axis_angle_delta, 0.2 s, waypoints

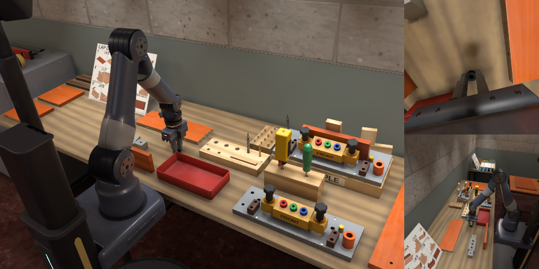R 422 59 14, 0 0 -100, 100 1 0, 21. Base. Camera -489 -814 899, 65 53 -55, 58 -81 -9

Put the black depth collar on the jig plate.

position: 0.0 0.0 0.0; gripper: 1.2
base: 0.0 0.0 0.0
